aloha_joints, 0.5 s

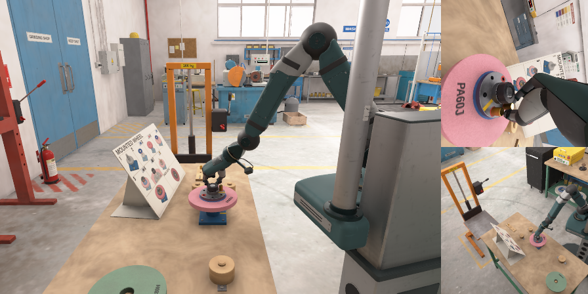R joints -54 25 129 -18 -40, 367 402 118, 45 -4 -89, 10 100 0, 7, tips 15 31 124, 15 61 126, 7 45 63. Torso joints 656. Base. Camera -561 610 572, 92 -24 -31, -25 -97 0
[-0.938, 0.433, 2.252, -0.323, -0.694, 0.07, 0.015, 0.031, 0.124, 0.015, 0.061, 0.126, 0.007, 0.045, 0.063, 0.656, 0.000, 0.000, 0.000]

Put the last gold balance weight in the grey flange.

[-0.877, 0.392, 2.182, -0.203, -0.605, 0.11, 0.015, 0.029, 0.124, 0.015, 0.064, 0.126, 0.006, 0.043, 0.072, 0.656, 0.000, 0.000, 0.000]
